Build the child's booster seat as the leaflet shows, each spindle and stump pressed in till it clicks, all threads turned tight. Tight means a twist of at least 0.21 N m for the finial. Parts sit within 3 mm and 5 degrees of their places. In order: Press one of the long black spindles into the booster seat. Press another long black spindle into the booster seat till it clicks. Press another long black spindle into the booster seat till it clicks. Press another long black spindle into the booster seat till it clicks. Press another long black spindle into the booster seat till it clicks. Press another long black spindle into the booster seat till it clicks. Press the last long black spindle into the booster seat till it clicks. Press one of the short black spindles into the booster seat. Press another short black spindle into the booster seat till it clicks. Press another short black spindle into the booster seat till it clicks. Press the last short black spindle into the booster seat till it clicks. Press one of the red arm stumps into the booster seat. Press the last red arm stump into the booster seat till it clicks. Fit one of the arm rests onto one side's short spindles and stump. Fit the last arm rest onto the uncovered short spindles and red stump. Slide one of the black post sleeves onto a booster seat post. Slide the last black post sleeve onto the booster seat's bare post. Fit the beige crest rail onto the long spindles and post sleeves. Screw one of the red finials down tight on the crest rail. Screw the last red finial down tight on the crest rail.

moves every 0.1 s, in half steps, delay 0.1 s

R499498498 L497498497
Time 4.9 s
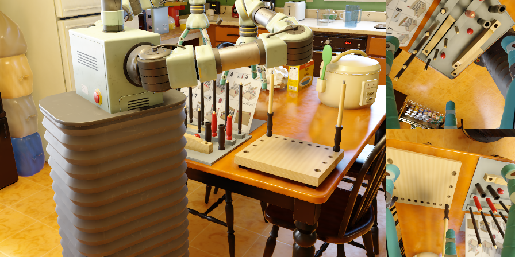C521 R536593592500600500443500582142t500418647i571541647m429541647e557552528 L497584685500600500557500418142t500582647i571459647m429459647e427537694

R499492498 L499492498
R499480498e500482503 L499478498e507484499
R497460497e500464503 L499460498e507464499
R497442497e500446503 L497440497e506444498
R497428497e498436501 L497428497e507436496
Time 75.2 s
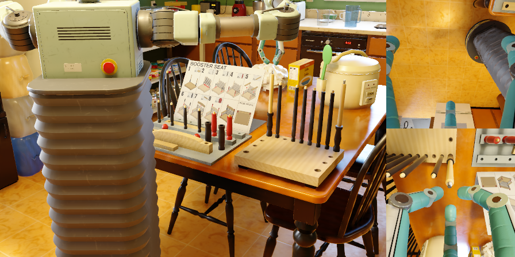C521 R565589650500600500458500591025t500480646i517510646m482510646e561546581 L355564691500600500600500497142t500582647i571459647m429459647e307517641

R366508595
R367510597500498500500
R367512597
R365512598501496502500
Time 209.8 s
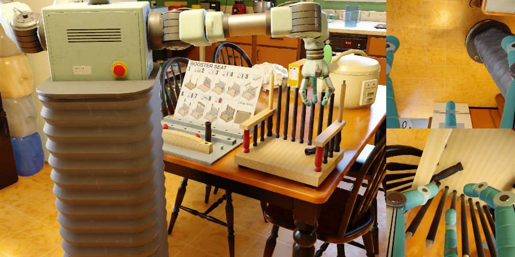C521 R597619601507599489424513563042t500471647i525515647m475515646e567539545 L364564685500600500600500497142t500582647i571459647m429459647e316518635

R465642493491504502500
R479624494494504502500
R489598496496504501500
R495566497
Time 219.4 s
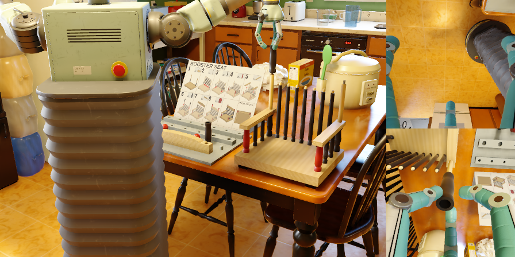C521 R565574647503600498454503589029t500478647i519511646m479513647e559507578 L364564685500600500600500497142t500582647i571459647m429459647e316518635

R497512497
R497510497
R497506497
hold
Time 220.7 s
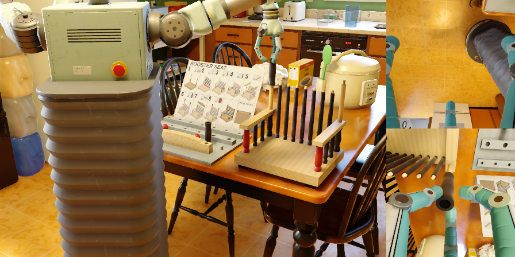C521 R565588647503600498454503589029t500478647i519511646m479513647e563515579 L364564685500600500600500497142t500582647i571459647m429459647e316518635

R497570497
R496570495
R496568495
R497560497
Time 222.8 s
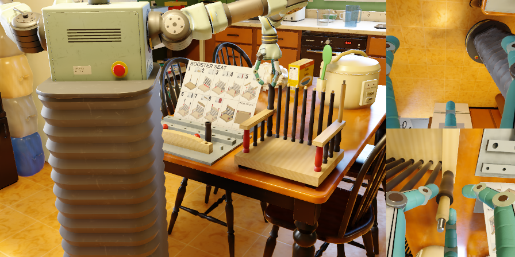C521 R565608647503600498454503589040t500472647i523514646m475515647e566524582 L364564685500600500600500497142t500582647i571459647m429459647e315518635

R490400485500496500500
R481422471500492500500e495472473
R464466444498486501500e506498451
R449502420498480501500
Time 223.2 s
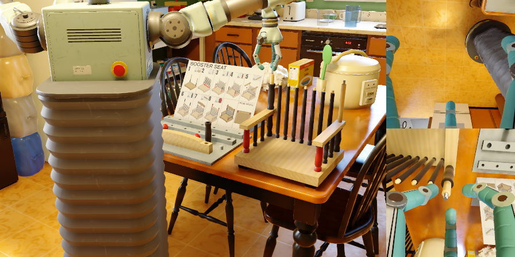C521 R564593646503600499453503588040t500472647i524514647m475515647e564517577 L364564685500600500600500497142t500582647i571459647m429459647e315518635

R436536402498476501500
R429556397501472502500
R419570414501472502500
R410578437500472503500
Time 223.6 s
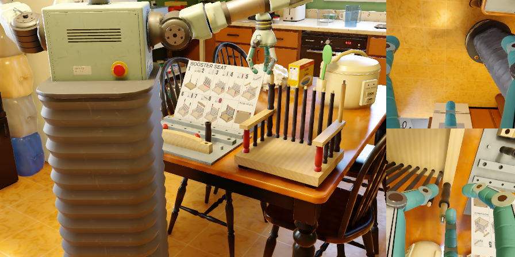C521 R555596632503600499442502581040t500472647i524514647m475515647e566520565 L364564685500600500600500497142t500582647i571459647m429459647e315518635

R406578475498474501500
R407574508498474501500
R419564529500478500500
R433552533501482502500e509724548
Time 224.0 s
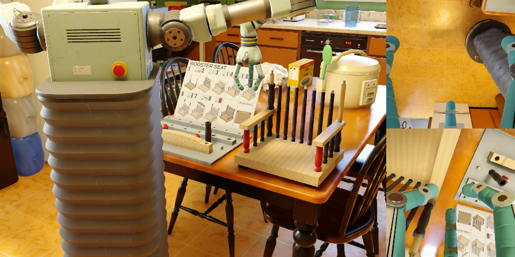C521 R539610627502600499428502570040t500472647i524513647m475515647e569535568 L363564685500600500600500497142t500582647i571459647m429459647e316518635

R446542532501486502500
R448536531501488502500
R438544539500484500500
R422556550500478500500
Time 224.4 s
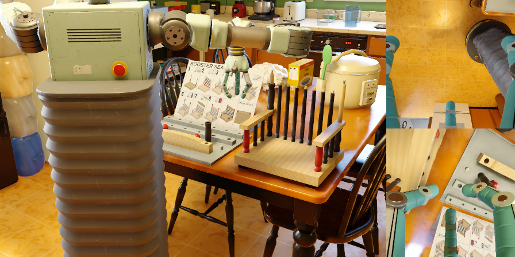C521 R531617632501600500423501564040t500472647i524513647m475515647e568561573 L364564686500600500600500497142t500582647i571459647m429459647e316518635

R409570563500474500500e450600602
R405578567501472502500e446584600
R411586565501472502500e448560593
R418590558501472502500e449550582
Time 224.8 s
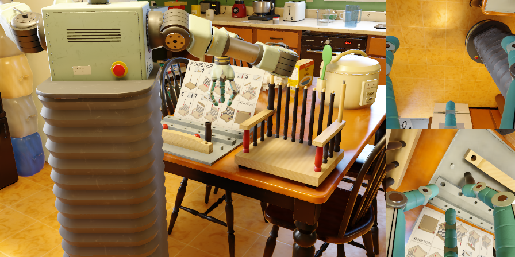C521 R515630643501600500415501552040t500472647i524513647m475515647e559581592 L364564686500600500600500497142t500582647i571459647m429459647e316518635

R437586543501476502500e457542560
R459576526501484502500e467538536
R481554508501490502500
R493530501
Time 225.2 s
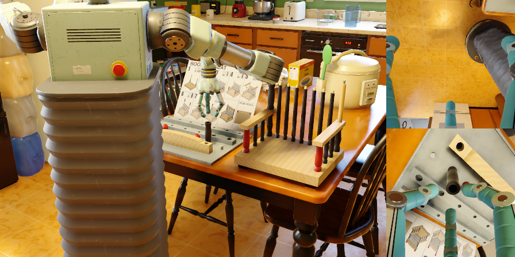C521 R506643650500600500409500541040t500472647i524513647m475515647e554586599 L364564686500600500600500497142t500582647i571459647m429459647e315518635

hold
hold
hold
hold
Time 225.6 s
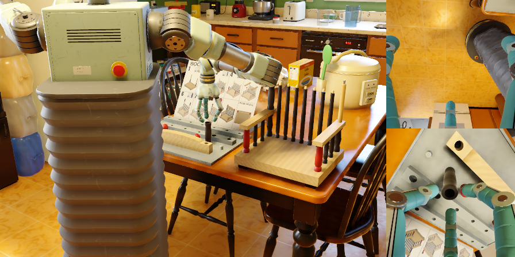C521 R505647651500600500408500539040t500472647i524513647m475515647e553588599 L364564685500600500600500497142t500582647i571459647m429459647e315518635

hold
hold
R502498499
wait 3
R500500497
R500510497
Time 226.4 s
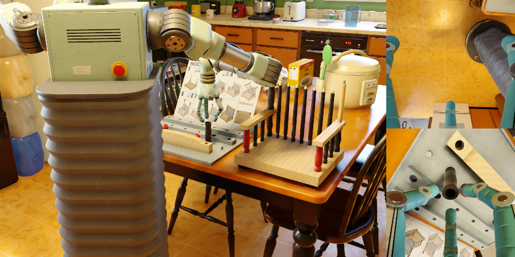C521 R505647651500600500408500539040t500472647i524513647m475515647e553588599 L364564685500600500600500497142t500582647i571459647m429459647e315518635

R500522497
R497530497e494504505
R497532497t500505500i496498500m505497500e494504505
R499526498t500513500i489494500m511493500
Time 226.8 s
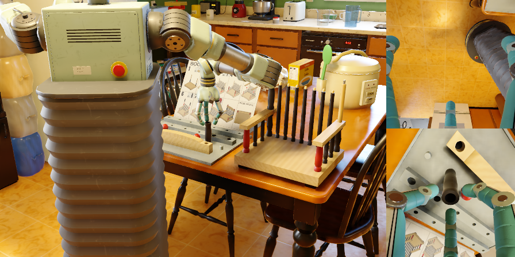C521 R505651651500600500408500539038t500473647i523513647m476514647e553588598 L364564685500600500600500497142t500582647i571459647m429459647e315518635

R500518497t500513500i489494500m511493500
R499510498t500504498i495497498m505497498
Rt500507496i491495494m510494494
Rt500512494i485491491m516491491
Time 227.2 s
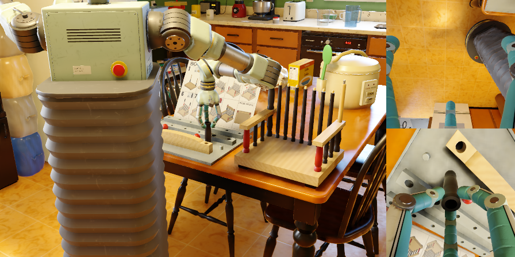C521 R505654651500600500408500539023t500481647i517509647m483510647e552589598 L364564685500600500600500497142t500582647i571459647m429459647e315518635

R500496497t500513494i483491491m517491491
R500474497i484491492
R503446497
R512404495502504499500
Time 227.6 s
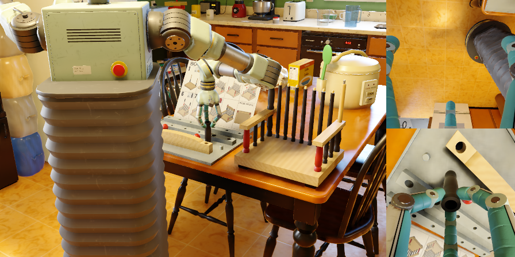C521 R505651651500600500408500539021t500482646i516509646m484510646e553588598 L364564685500600500600500497142t500582647i571459647m429459647e315518635

R527374488
R550358479499506498500
R575358468499506498500
R597368460498508501500
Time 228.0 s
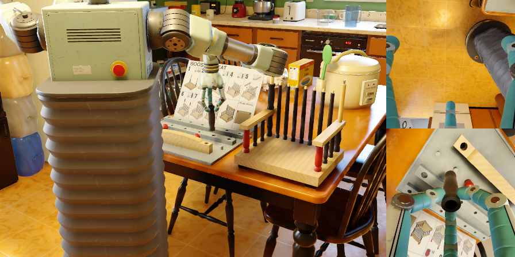C521 R510633649501600500409500541021t500482646i516509646m484510646e557579598 L364564685500600500600500497142t500582647i571459647m429459647e315518635

R615382453500508500500
R628396450500508500500
R635408446500508500500
R640416445500508500500
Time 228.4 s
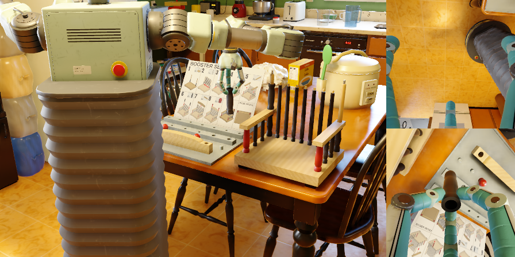C521 R529614642501600500411500545021t500482646i516509646m484510646e566562585 L364564685500600500600500497142t500582647i571459647m429459647e315518635

R643420443500508500500
R644424444499506498500
R645424443499506498500
R645426443499506498500e490430430
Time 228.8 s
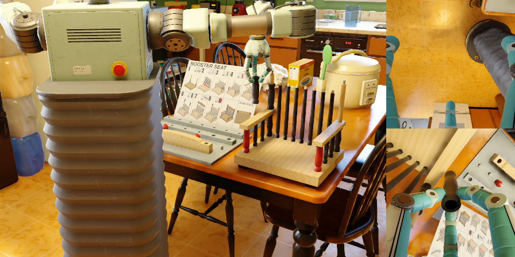C521 R553602633500600500413500549021t500482646i516509646m484510646e570542566 L364564685500600500600500497142t500582647i571459647m429459647e315518635

R645426443500508500500e488444439
R644426441500508500500
R644426441500508500500
R644426441499508498500
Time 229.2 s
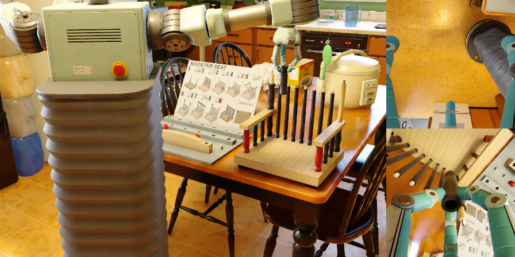C521 R577590624500600500415500553021t500482646i516509646m484510646e568531554 L364564685500600500600500497142t500582647i571459647m429459647e316518635

R643426443
R644428444500506497500
R643432443500506497500
R634442448500508497500
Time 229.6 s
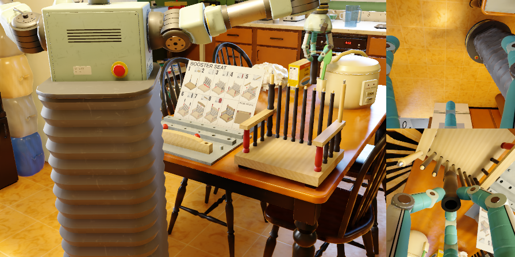C521 R605577614500600500417500556021t500482646i516509646m484510646e566523555 L364564685500600500600500497142t500582647i571459647m429459647e316518635

R619454452e503494568
R588478462499504498500e506510563
R558498472
R528508484499502498500
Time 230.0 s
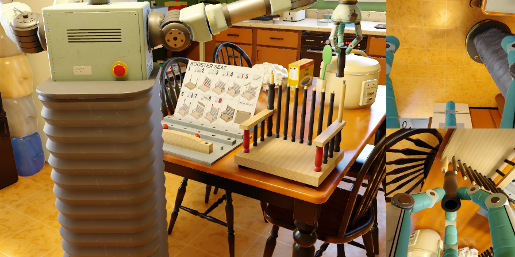C521 R621572608500600500419500559021t500482646i516509646m484510646e566522562 L364564685500600500600500497142t500582647i571459647m429459647e316518635

R511506491m516490491
hold
hold
hold
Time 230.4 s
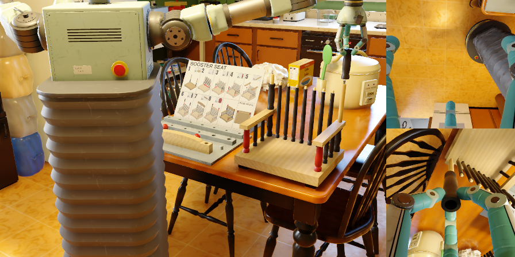C521 R624573607500600499419500559021t500482646i516509646m484509646e567524565 L364564685500600500600500497142t500582647i571459647m429459647e315518635

hold
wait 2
R495496497
R493496495
hold
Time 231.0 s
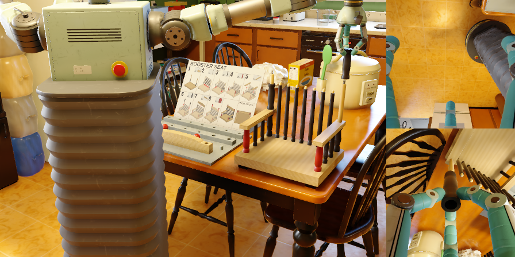C521 R624573607500600499419501559021t500482646i516509646m484509646e567524565 L364564685500600500600500497142t500582647i571459647m429459647e315518635

hold
hold
R495500497
R493506498
R493518498
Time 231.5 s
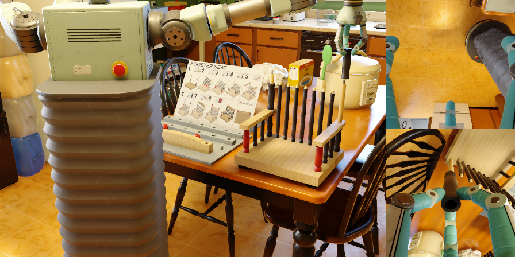C521 R623573607500600499419501559021t500482646i516509646m484509646e567524565 L364564685500600500600500497142t500582647i571459647m429459647e315518635

R495530497
R496540495
R496548495
R496564495
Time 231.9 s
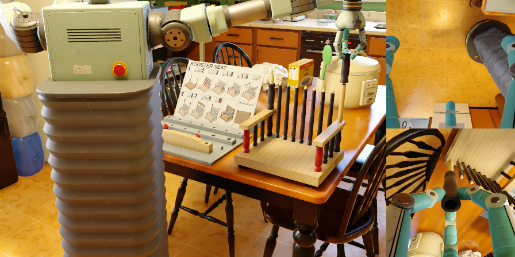C521 R623578607500600499419501559021t500482646i516509646m484509646e568526563 L364564685500600500600500497142t500582647i571459647m429459647e315518635

R496578495
R496590495
R496594495
R496596495
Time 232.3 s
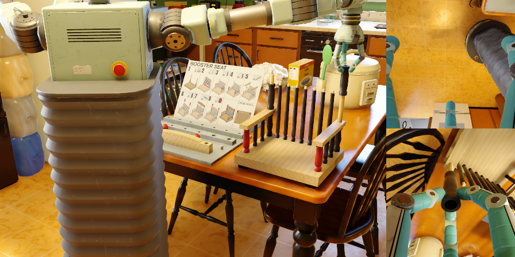C521 R623590607500600499419501559021t500482646i516509646m484509646e569532561 L364564685500600500600500497142t500582647i571459647m429459647e315518635

R496594498
R496584498
R496572498
R496554495
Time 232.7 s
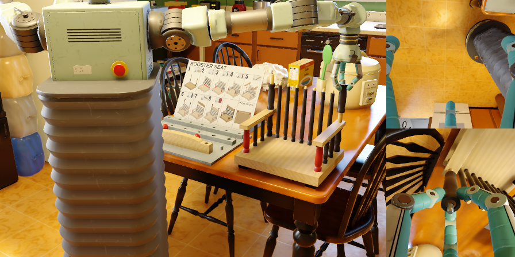C521 R623606607500600499419501559021t500482646i516509646m483509646e569537561 L364564685500600500600500497142t500582647i571459647m429459647e315518635

R496538495
R496520495
hold
hold
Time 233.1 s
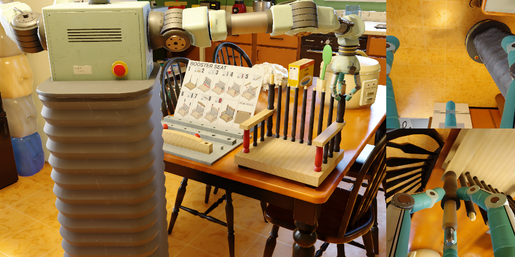C521 R623614606500600499419501559021t500482646i516509646m483509646e570540562 L364564685500600500600500497142t500582647i571459647m429459647e315518635

hold
hold
R496498498t500506497i492495496m509496496
R496494498t500499500i499500500m501500500
Rt500499500i501501500m499501500
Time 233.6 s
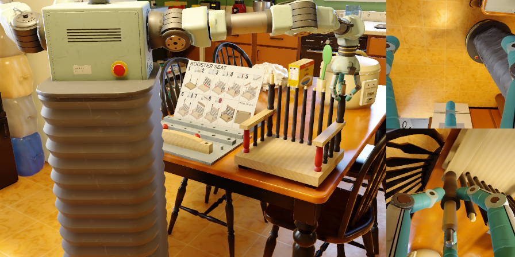C521 R623614606501600499419501559022t500481646i516509646m483509646e570540562 L364564685500600500600500497142t500582647i571459647m429459647e315518635

R497490497t500498500i502501500m498501500
R497470497t500497500i503502500m497502500
R497444497t500495500i505503500m496503500
R496408495
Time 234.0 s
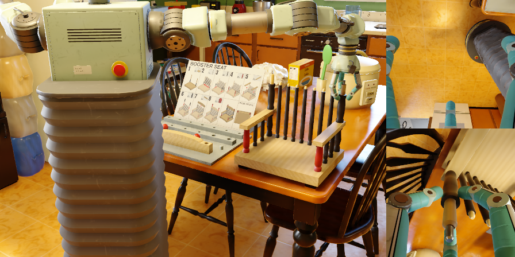C521 R623612606500600499419501559028t500478646i519511646m480511647e570539562 L364564685500600500600500497142t500582647i571459647m429459647e315518635

R495388497t500497500e496478493
R480390501503492500500
R458410509503484500500t500496500i504502500m497502500
R420448520500472500500t500492500i507504500m493504500
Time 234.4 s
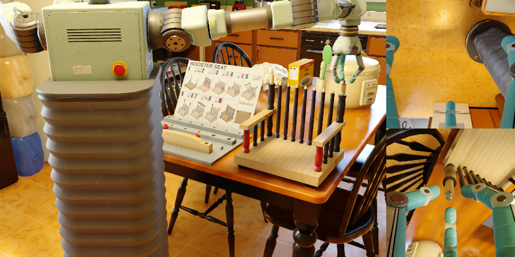C521 R622595607501600500418500558036t500474647i522513646m477513647e569535560 L364564685500600500600500497142t500582647i571459647m429459647e315518635

R385482531500466500500
R358516539500460500500
R345536542501458502500
R343550543500456503500i501501500m499501500
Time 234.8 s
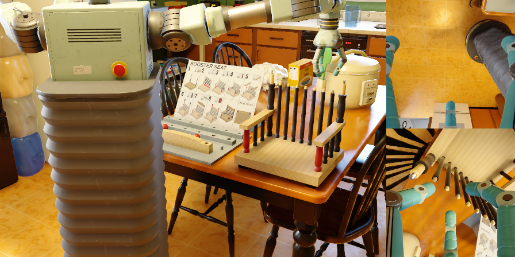C521 R601594613501600500407501538051t500466647i529516646m471516647e567528551 L364564685500600500600500497142t500582647i571459647m429459647e315518635

R343558543500456503500e504520502
R346562544500454503500e509532516
R346562544501454502500
R346562544501454502500
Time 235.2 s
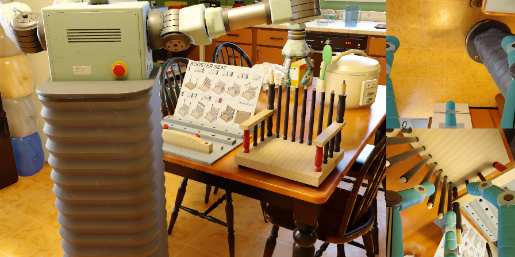C521 R579603620501600500401501516052t500466647i529517646m470517647e567530551 L364564685500600500600500497142t500582647i571459647m429459647e316518635

R346562544501456502500
R346562544501456502500
R347562542501456502500
R347562542501456502500
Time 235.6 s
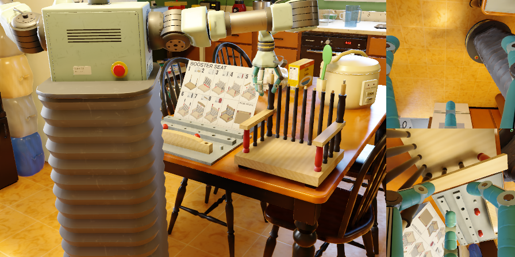C521 R554613628501600500400501491052t500466647i529517646m470517647e569537559 L364564685500600500600500497142t500582647i571459647m429459647e316518635

R349562544501456502500
R349562544500456500500
R347562545500456500500
R346562544500456500500e455618632
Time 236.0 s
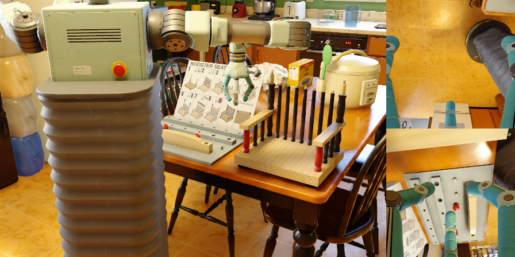C521 R529624635500600500406500466052t500466647i529517646m470517647e569553574 L364564685500600500600500497142t500582647i571459647m429459647e316518635

R346562544500456500500
R347562542500454500500
R349564544500454500500
R350570543501454502500
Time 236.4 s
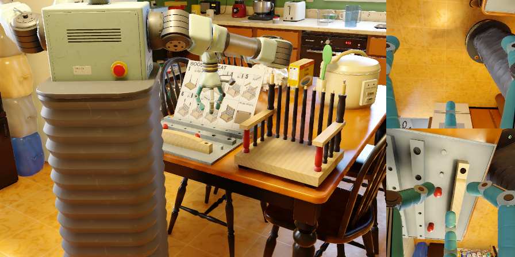C521 R504635643500600500418500443052t500466647i529517646m470517647e561572596 L364564685500600500600500497142t500582647i571459647m429459647e316518635

R355574542501456502500
R368580538501458502500
R385584531502462499500e407552579
R420580520502470499500e432536552
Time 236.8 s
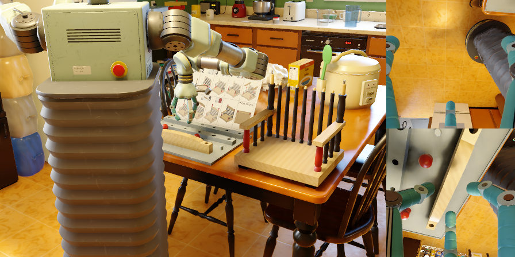C521 R481648650500600500434499425052t500466647i529517646m470517647e545586614 L363564685500600500600500497142t500582647i571459647m429459647e315518635

R454568510503480500500
R484542503501490502500
R496520498
hold
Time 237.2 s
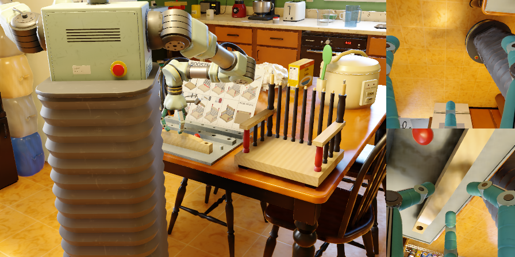C521 R473659652500600500444500417052t500466647i529517646m470517647e535591621 L363564685500600500600500497142t500582647i571459647m429459647e315518635

hold
hold
hold
hold
R503498497
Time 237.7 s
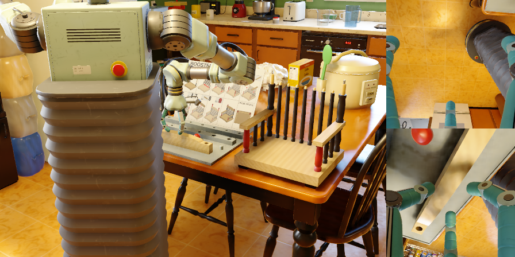C521 R473659652500600500444500417052t500466647i529517646m470517647e535592621 L363564685500600500600500497142t500582647i571459647m429459647e315518635

R504498499
R504498499
hold
hold
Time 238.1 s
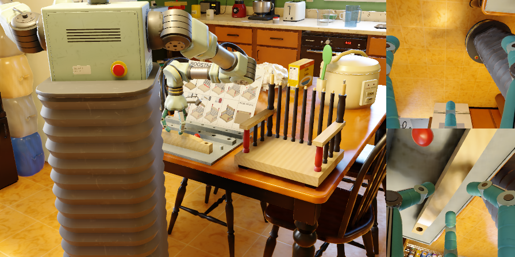C521 R473659652500600500444500417052t500466647i529517646m470517647e536592620 L363564685500600500600500497142t500582647i571459647m429459647e315518635

hold
R502510499
R500520497
R500532497
R500532497t500504500i497498500m504498500
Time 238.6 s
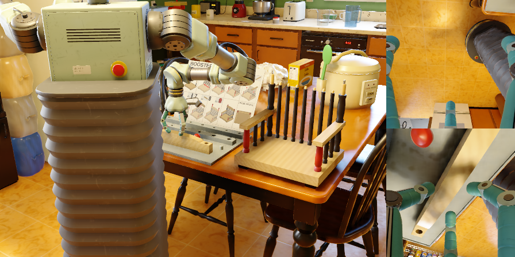C521 R473661652500600500444500417052t500466647i529517646m470517647e536592620 L363564685500600500600500497142t500582647i571459647m429459647e315518635

R500526497t500512500i490494500m511494500
R500518497t500512500i490494500m511494500
Rt500509500i490494500m511493500
Rt500503499i499499499m503497499
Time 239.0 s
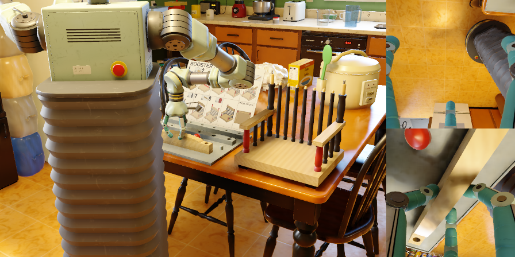C521 R474665652500600500444500417036t500473648i522514647m479514647e535595619 L363564685500600500600500497142t500582647i571459647m429459647e315518635

Rt500515493i487491492m513490492
Rt500526487i475483483m525483482
R500500497t500534481i469479476m531478474
R500496497t500533481i477479482m523478480
